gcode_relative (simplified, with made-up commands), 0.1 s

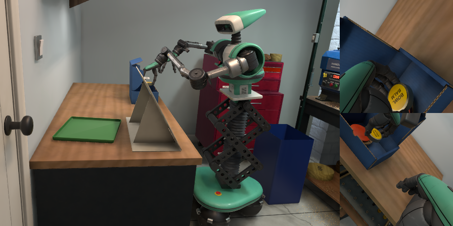R 420 -282 995, 2 -6 -100, 94 35 0, 96, tips 15 -12 123, 21 105 125, 4 106 126, -13 107 122, -28 103 103. L 567 -80 949, 2 16 -99, -98 20 2, 46, tips 15 -17 124, 21 -79 125, 4 -78 125, -12 -71 121, -28 -74 109. Base. Camera 704 1774 1303, -15 -95 -28, -99 13 8

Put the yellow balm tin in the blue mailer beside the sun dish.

T1 G91 G1 X0.0 Y0.0 Z0.0 A0.0 B0.0 C0.0 S95.5
T2 G91 G1 X2.0 Y-3.5 Z0.5 A0.0 B-0.3 C0.7 S31.4
